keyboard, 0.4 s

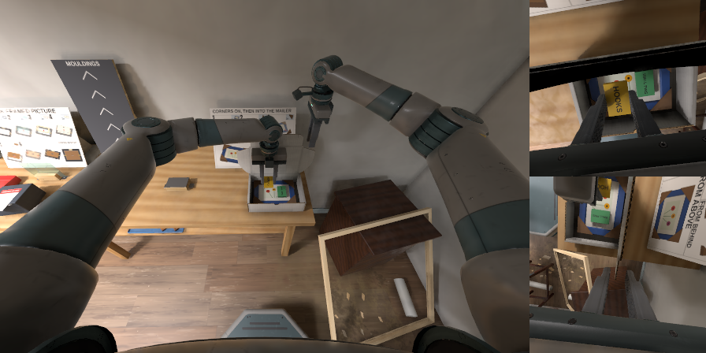R 186 458 596, 0 100 -1, -2 1 100, 27. L 16 608 517, 0 100 0, 100 0 2, 39. Base. Head 0 48. Camera 712, 0 75 66, 100 0 0

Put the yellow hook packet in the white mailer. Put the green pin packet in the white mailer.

R> f2 s1 L> x4
